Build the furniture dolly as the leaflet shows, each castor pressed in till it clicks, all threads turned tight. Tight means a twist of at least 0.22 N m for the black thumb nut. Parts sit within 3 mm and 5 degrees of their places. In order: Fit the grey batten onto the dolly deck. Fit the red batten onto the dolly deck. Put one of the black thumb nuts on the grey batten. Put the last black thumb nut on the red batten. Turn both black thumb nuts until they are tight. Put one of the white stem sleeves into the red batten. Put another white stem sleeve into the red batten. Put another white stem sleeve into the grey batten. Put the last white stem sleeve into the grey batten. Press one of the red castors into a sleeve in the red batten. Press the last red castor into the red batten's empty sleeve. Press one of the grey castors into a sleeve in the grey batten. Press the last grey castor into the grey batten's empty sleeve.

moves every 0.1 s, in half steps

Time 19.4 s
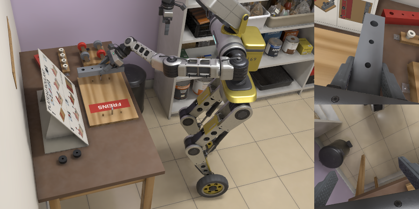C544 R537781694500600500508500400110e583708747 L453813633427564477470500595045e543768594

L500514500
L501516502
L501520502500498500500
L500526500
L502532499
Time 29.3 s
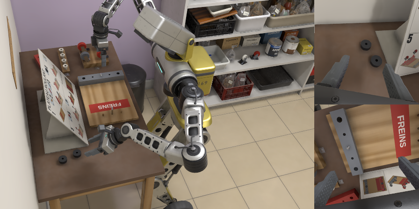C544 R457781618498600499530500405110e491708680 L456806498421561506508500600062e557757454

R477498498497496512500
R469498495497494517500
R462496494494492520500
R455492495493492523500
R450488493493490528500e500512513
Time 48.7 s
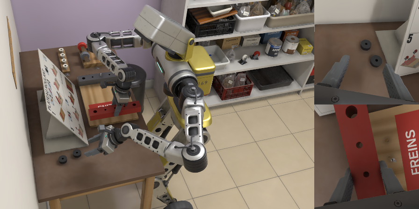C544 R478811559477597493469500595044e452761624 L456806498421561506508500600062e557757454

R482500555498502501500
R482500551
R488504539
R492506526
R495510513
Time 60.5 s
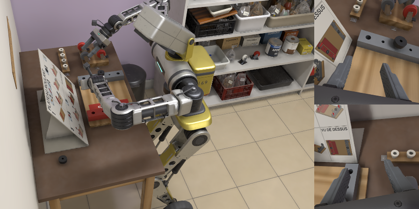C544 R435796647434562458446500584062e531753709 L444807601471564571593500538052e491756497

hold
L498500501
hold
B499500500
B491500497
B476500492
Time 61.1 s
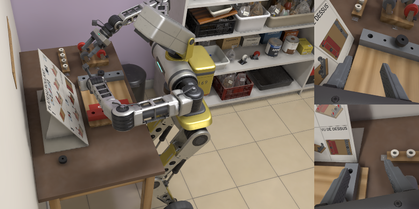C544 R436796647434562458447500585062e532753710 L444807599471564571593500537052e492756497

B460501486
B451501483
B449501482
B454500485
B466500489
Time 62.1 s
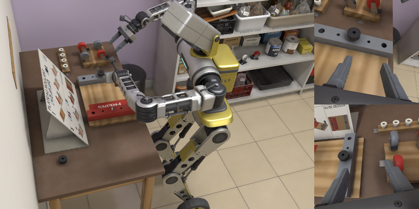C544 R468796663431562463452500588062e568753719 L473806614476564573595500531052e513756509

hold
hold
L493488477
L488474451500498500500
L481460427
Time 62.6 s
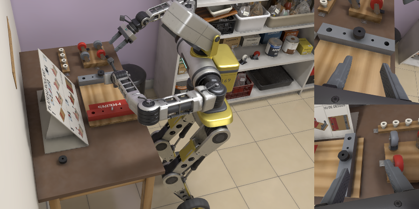C544 R468796663431562463452500588062e568753719 L471804609476564573595500532052e515755505

L477456414500496500500
L474458404500494500500
L475462401500492500500
L476466398500488500500
L477472396500484500500
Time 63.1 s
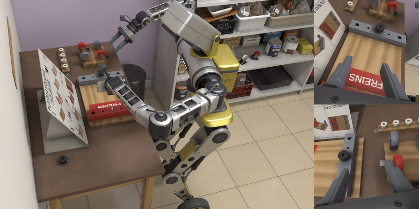C544 R468796663431562463452500588062e568753719 L465793584470564571592500538052e526754488

L476480394500482500500
L476488394500478500500
L477496391499474498500e551490458
L479502390499470498503
L481508390500468500500
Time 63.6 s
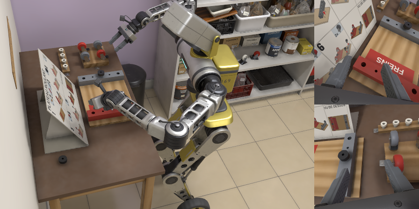C544 R468796663431562463452500588062e568753719 L458790551454564561580500560055e540753476

L483516391500466500500
L483524393500464500500
L479528399500462500500
L472532405500462500500
L467534412498462501500
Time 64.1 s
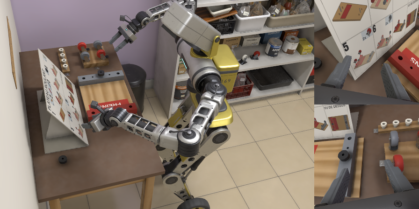C544 R468796663431562463452500588062e568753719 L452797524436564543555500583055e551755469

L461542417498462501500e500498500
L453544425500462500500
L447548434500462500500
L439556442499462498500
L429560452500464500500
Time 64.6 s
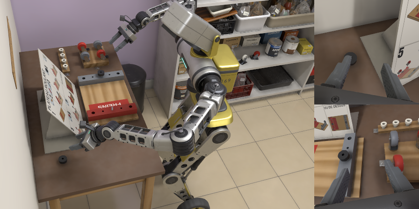C544 R468796663431562463453500588062e568753719 L438810505426565518523500597055e546757472

L426562460500464500500
L434556474498470501500
L449540486498478501500
L471522496
L490506498500496500500
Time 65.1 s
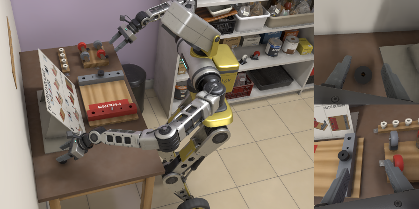C544 R468796663431562463453500588062e568753719 L425821500423564503504500600055e534765481

L500500500
hold
hold
L503518501
L505534502
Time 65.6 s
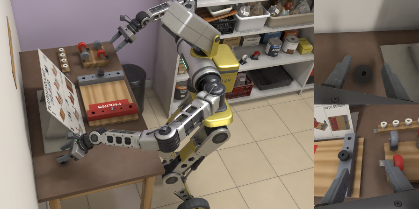C544 R468796663431562463453500588062e568753719 L425824501424564503503500600055e534765481

L505540502
L503534501
L501526502
L500518500
L500508500
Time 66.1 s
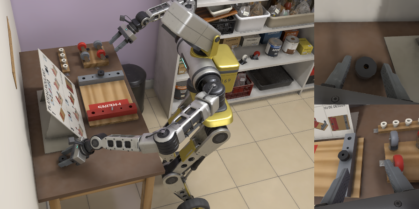C544 R468796663431562463453500588062e568753719 L426831501424564503503500600055e533770483

hold
hold
L500500500500500500460
L500500500500500500460
L500500500500500500460
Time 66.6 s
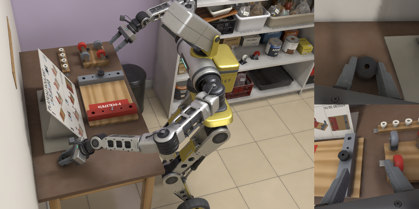C544 R468796663431562463453500588062e568753719 L426831501423564503503500600035e533770483

L500500500500500500490
L500500500500500500490
L500500500500500500490
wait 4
L513478505500504500500e509478487
L529456510500510500500
L560448518500518500500
L587456530500528500500
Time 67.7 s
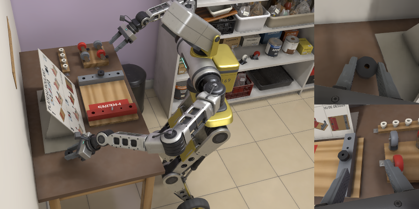C544 R468796663431562463453500588062e568753719 L433824503424564508510500599035e539765477

L598462540500532500500
L597466551500534500500e570468460
L589470566500534500500e553470472
L580474579502532499500
L569478594501530497500
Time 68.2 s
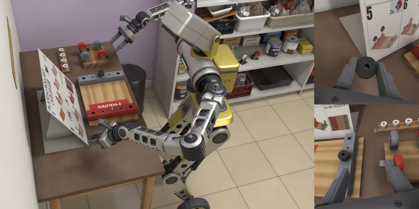C544 R468796663431562463452500588062e568753719 L459814520430564532541500591035e556758467

L560480602499530498500
L547484608500528500500
L539486610500526500500e470498512
L534488610500524500500e457498521
L533490611500520500500e448502527
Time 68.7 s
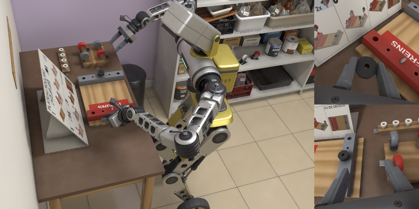C544 R468796663431562463453500588062e568753719 L471810549440565547562501579035e551757469

L528496611502516499500
L520498608502512499500
L509504589500504500500
L498508565500496500500
L496506533
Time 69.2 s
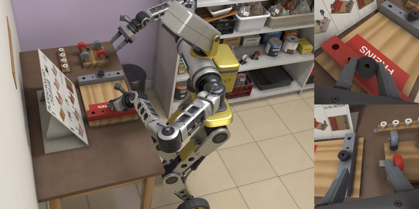C544 R468796663431562463453500588062e568753719 L474811573442565550566500575035e536763479

L498502510
hold
hold
L500508500e500502500
L501516502e497504504
L501520502
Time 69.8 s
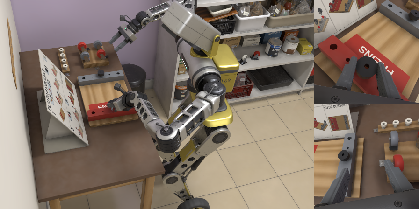C544 R468796663431562463453500588062e568753719 L474813573442564550565500576035e534765481

L501520502500498500500
L500518500
L500516500
L500516500
L500516500
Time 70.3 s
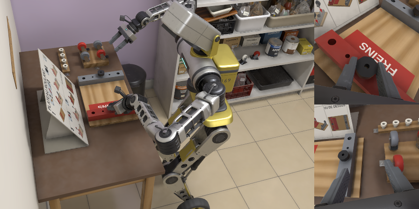C544 R468796663431562463453500588062e568752719 L474817573442564549565500576035e535768481

hold
L500504500
hold
hold
R495506489506496493500 L500504500500500500517
R490512478511492486497 L500500500
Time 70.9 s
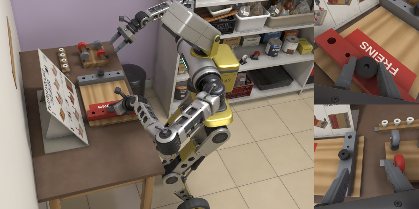C544 R467797661434565463451499587062e566753719 L474819573442564549565501576051e535769481

R485518469517488481500 L500482500498500496500
R486520465520486477500 L500460500497498493500
R485522463521486474500 L500466500492492484500e478448510
R485522463523486474497 L499484498487486473500
R484522461523486474500 L499492498484484470500
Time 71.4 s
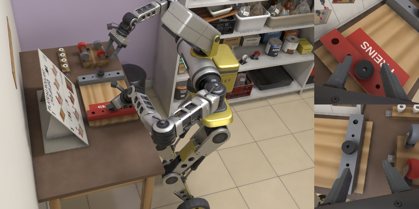C544 R463802652455584470439496579056e543755718 L474812573449576540559497581052e530760484

R484520461524484475500 L502496499484486470500
R485518463522484476500 L502498499484486470500
R485520463521486474496 L501498497483484468500
R483520464523486474500 L501498497483484468500
R484518466523484474500 L502500499484484470500
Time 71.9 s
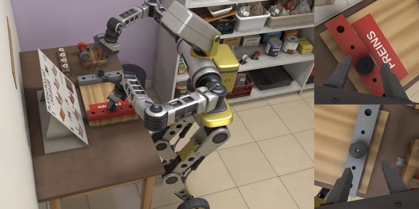C544 R459808641480597485427496569052e517759708 L474812572469593521546495589052e522752495

R486518465521484474500 L504500498484486470500
R486518465522486476500 L504498498484486470500
R488514470519488480500 L502500499484484470500
R492508477513492485497e462496458 L502500499484484470500
R495504489507496492500e481490478 L503498501486488476500
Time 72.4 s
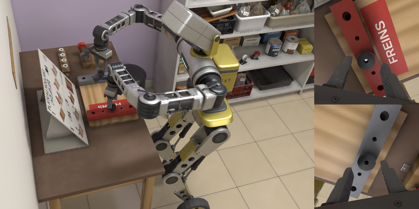C544 R456811634499600499420500561049e500760692 L475811572492600505533498594052e515748507

Re495498494 L504498500490492483500
L502500499496496491500
L499498498498498496500
hold
hold
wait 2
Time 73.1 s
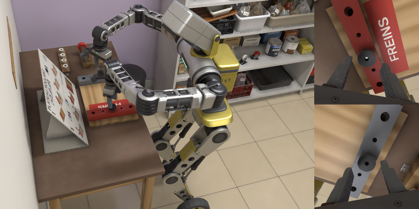C544 R455811634500600500420500560049e499760691 L475811572501600500529500596052e513748511

R500502500500454500500 L500502500501466502500
R500504500500408500500 L500504500500430500500
R500504500500390500500 L500504500500418500500
R500504500500390500500 L500504500500418500500
R500504500500390500500 L500504500500416500500
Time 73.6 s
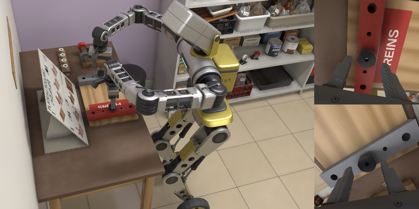C544 R455812634500600500400500491049e499760691 L475812572500600500474500597052e513748511

R500504500498390501500e501494502 L500504500500416500500
R500504500498390501500 L498504501500416500500
R500506500500394500500 L501506502500420500500
R500516500502418499500 L500516500500434500500e498496505
R499524498500446500500 L500524500500452500500
